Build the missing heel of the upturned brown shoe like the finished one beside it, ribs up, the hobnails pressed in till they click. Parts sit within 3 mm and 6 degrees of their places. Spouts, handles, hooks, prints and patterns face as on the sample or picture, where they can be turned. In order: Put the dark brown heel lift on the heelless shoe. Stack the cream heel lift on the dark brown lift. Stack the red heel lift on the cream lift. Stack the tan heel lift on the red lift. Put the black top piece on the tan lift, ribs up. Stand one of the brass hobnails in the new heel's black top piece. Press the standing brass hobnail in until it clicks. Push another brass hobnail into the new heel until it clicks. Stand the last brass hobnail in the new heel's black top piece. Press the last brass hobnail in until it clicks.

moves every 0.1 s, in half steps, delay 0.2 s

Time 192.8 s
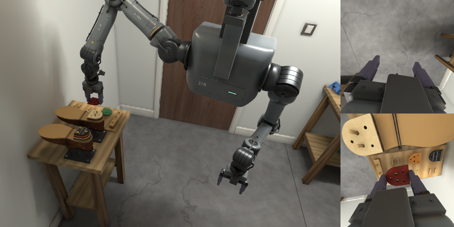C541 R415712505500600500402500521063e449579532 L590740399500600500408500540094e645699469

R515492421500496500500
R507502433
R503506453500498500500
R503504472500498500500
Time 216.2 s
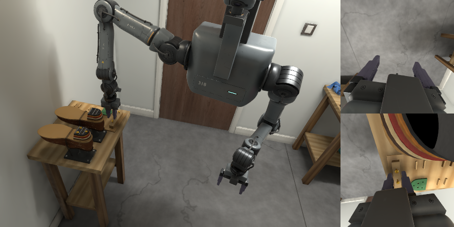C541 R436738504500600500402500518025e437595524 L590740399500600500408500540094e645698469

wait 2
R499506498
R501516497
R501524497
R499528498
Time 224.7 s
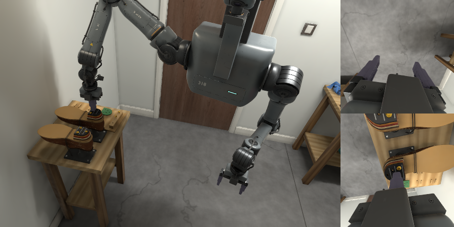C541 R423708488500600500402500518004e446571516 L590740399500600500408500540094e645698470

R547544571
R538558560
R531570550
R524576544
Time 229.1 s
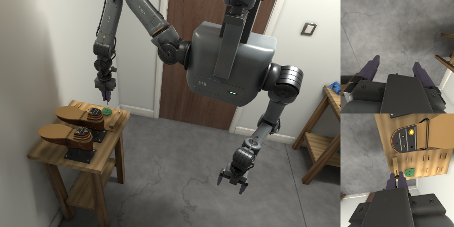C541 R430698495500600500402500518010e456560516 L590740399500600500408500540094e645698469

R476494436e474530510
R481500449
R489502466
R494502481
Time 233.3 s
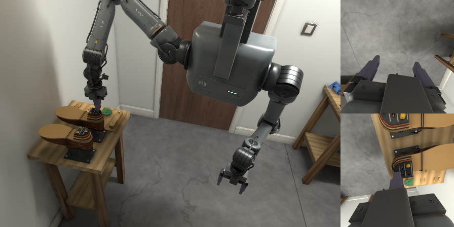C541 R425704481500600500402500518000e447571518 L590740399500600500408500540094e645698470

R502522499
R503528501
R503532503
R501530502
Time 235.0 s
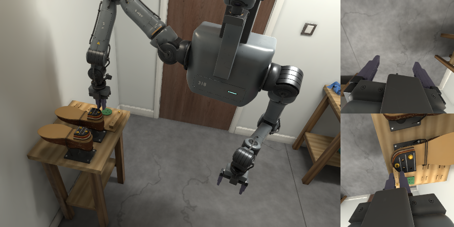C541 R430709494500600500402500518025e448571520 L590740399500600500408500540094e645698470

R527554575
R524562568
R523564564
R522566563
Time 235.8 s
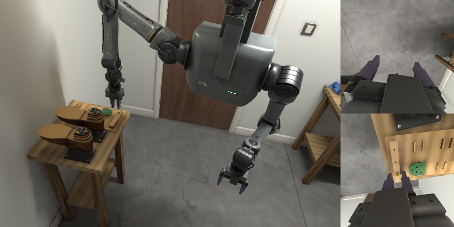C541 R441735522500600500402500518025e441588526 L590740399500600500408500540094e645698470

R507516515
R501508508
R500504504
hold
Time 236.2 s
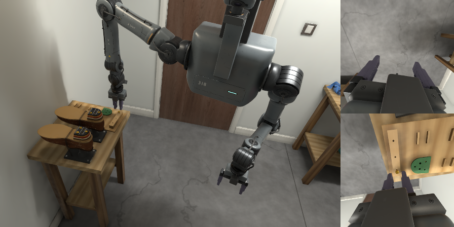C541 R442738525500600500402500518025e439592527 L590740399500600500408500540094e645698470

hold
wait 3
R500508500
R502516499
R502524499
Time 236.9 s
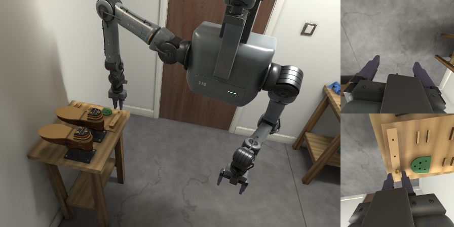C541 R442738525500600500402500518025e439593527 L590740399500600500408500540094e645698470

R499528498
R499524498
R500514500500500500475
R500508500
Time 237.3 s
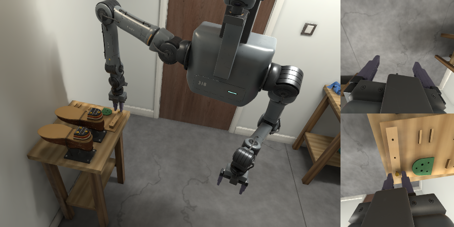C541 R442744525500600500402500518025e437598527 L590740399500600500408500540094e645698470

R500504500
hold
hold
hold
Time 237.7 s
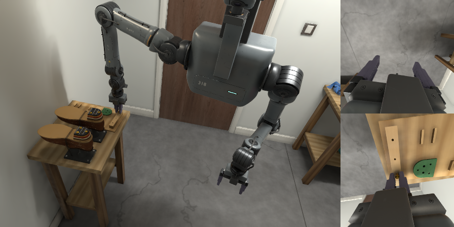C541 R442745525500600500402500518010e437599527 L590740399500600500408500540094e645698470

R500490500
R500476500
R500454500
R496436495
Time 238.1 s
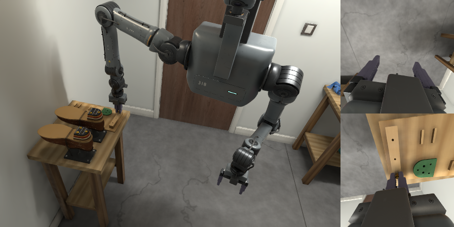C541 R442743525500600500402500518010e438597527 L590740399500600500408500540094e645698470

R486424480
R478418462
R472418447
R467422442e534432478
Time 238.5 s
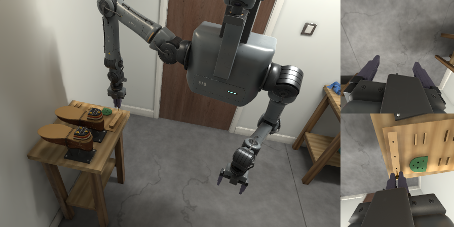C541 R440729522500600500402500518010e444581525 L590740399500600500408500540094e645698470

R467422442e535438475
R467422442
R467424440
R466428439
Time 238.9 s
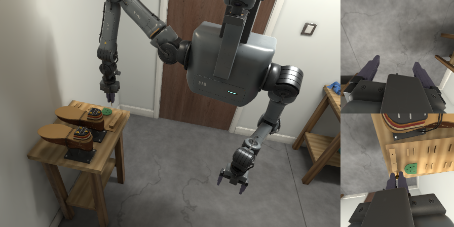C541 R433711510500600500402500518010e452567520 L590740399500600500408500540094e645698469

R460444435
R453464431e496500491
R457486438e481520502
R463498451e476526500
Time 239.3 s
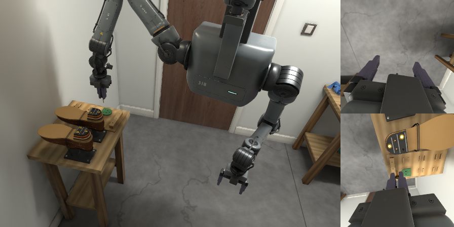C541 R424697496500600500402500518010e456561517 L590740399500600500408500540094e645698469

R474502468
R485502482
R494502492
hold
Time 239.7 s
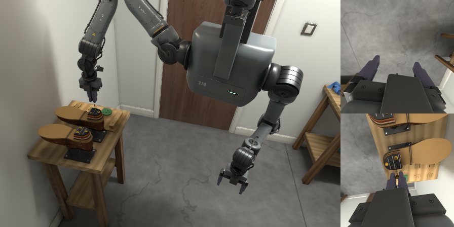C541 R417696487500600500402500518010e452565517 L590740399500600500408500540094e645698469

R497500499
hold
hold
hold
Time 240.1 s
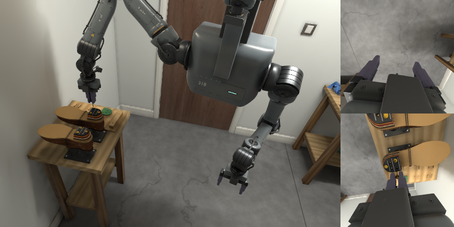C541 R417696486500600500402500518010e451566516 L590740399500600500408500540094e645698469

hold
R500502500
R503508501
R503510501
R501512502
R500512500
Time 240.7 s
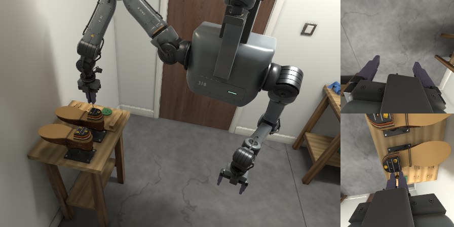C541 R417698486500600500402500518010e451566516 L590740399500600500408500540094e645698470

R500512500
R500510500
R500510500
R500510500
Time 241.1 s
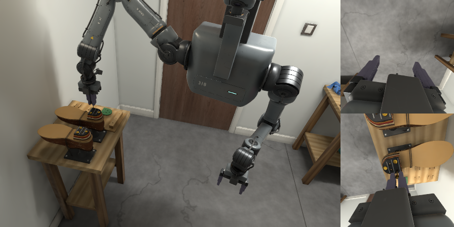C541 R417700486500600500402500518010e449568516 L590740399500600500408500540094e645698470

R500512500
R500508500
hold
R500500500
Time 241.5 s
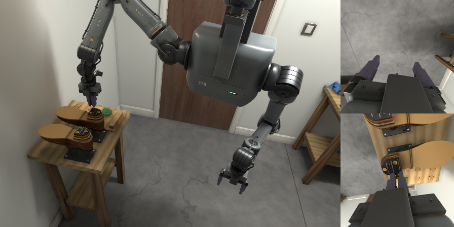C541 R417702486500600500402500518010e448570516 L590740399500600500408500540094e645698470

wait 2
R500510500
R500518500500500500510
R500516500
R500514500
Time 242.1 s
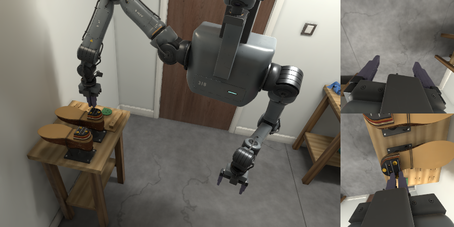C541 R417704486500600500402500518010e447571516 L590740399500600500408500540094e645698469

hold
R500504500
R502492499
R502482499500500500480
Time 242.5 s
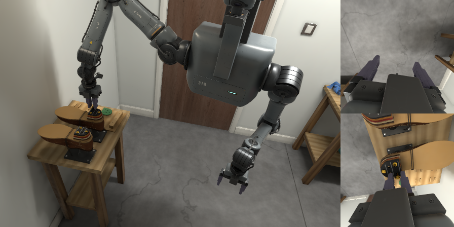C541 R417706486500600500402500518020e446572516 L590740399500600500408500540094e645698469

R500484500
hold
hold
R500502500
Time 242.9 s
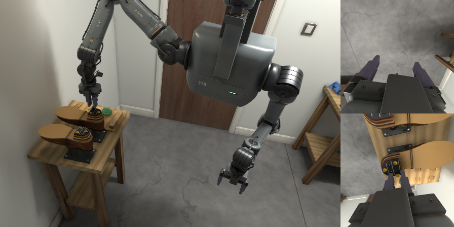C541 R417703486500600500402500518019e447570517 L590740399500600500408500540094e645698470

R500508500
R500514500
R500516500
R503522501
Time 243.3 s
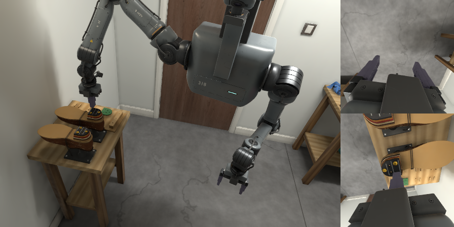C541 R417704486500600500402500518000e447571517 L590740399500600500408500540094e645698469

R504528500
R505534502
R503532503
R502528504
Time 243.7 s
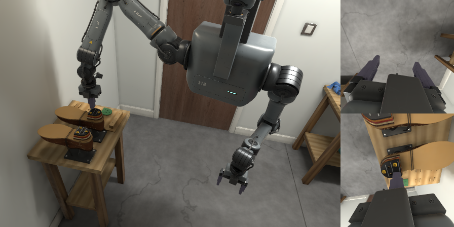C541 R417707486500600500402500518000e445573517 L590740399500600500408500540094e645698470

R501522502
hold
R501520502501500502500
hold
hold
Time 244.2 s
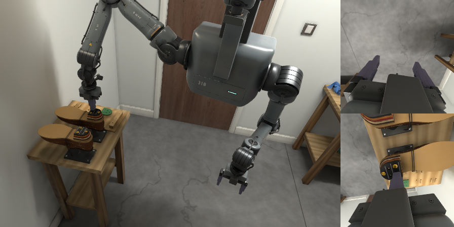C541 R417708486501600500402500518000e444574517 L590740399500600500408500540094e645698470

R501510502e497502493
R501502502
R501494502
R501482502500500500540
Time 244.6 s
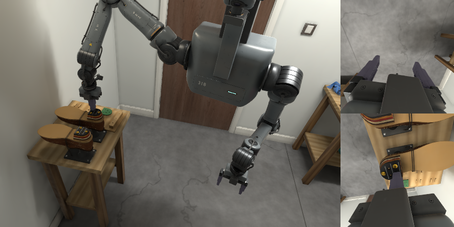C541 R417708486500600500402500518000e445574516 L590740399500600500408500540094e645699470

R503460501500500500540
R506444499500500500540
R518436496500500500540
R526434495500500500540e548456518
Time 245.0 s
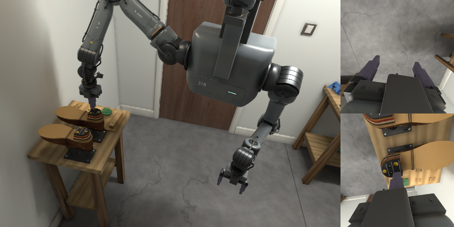C541 R418702486500600500402500518000e449568516 L590740399500600500408500540094e645699469

R526444495500500500540e541472532
R523460496500500500540e528490538
R516474497500500500540e516500530
R508486499500500500538e507504521
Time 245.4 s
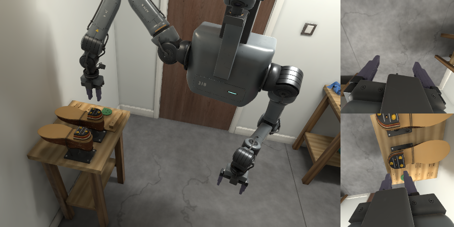C541 R423689485499600500402499518049e458561522 L590740399500600500408500540094e645698470

R504494498e501508517
R502496499e498510514
Re500506509
hold
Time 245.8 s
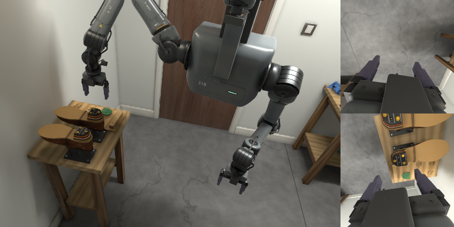C541 R425686484499600500402499518094e459563527 L590740399500600500408500540094e645698470

hold
hold
hold
hold
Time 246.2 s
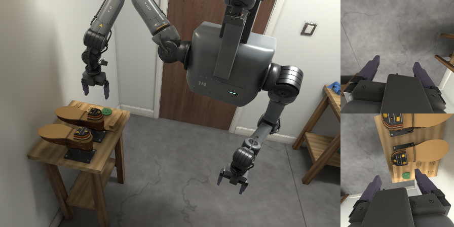C541 R425685484499600500402499518094e459563527 L590740399500600500408500540094e645698470

hold
hold
hold
hold
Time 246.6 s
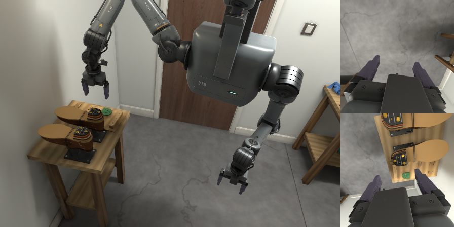C541 R424685484499600500402499518094e459563527 L590740399500600500408500540094e645698469

hold
hold
hold
hold
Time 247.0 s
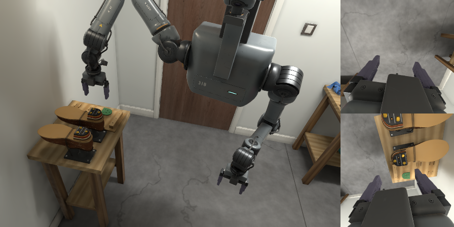C541 R424685484499600500402499518094e459563527 L590740399500600500408500540094e645698469

done
